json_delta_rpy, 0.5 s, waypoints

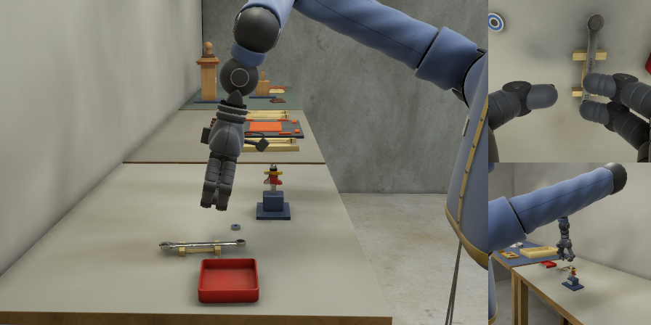R 679 153 87, 19 10 -98, -18 98 6, 22, tips 0 -23 159, 15 22 160, -15 21 160. Base. Camera 447 1230 440, 15 -96 -23, -99 -15 -1

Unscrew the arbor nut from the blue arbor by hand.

{"arm": {"position": {"x": -43.7, "y": -107.5, "z": 69.5}, "rotation": {"roll": 13.3, "pitch": -16.4, "yaw": -10.8}, "thumb": {"thumb_x": 0.0, "thumb_y": -0.9, "thumb_z": 0.0}, "index": {"index_x": 0.0, "index_y": 0.1, "index_z": -0.1}, "middle": {"middle_x": 0.0, "middle_y": 0.1, "middle_z": -0.1}}}
